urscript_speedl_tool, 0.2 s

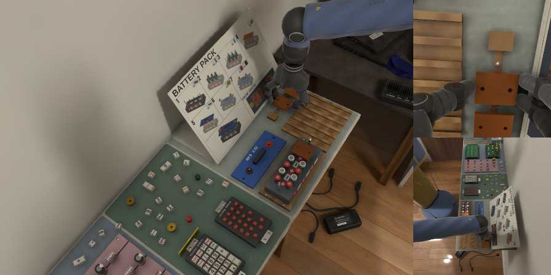R 181 1067 822, 0 100 1, -80 0 60, 56, tips 0 -20 177, 15 58 178, -15 58 178. Base. Camera 1092, -8 83 55, 100 9 0

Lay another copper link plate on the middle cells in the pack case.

speedl(in_tool([0.000, 0.000, 0.000, 0.00, 0.00, 0.00]), a=5)
rq_move(188)
set_thumb([0.000, 0.005, 0.006])
set_index([0.000, -0.017, 0.005])
set_middle([0.000, -0.013, 0.004])
set_base([0.000, 0.000, 0.00])
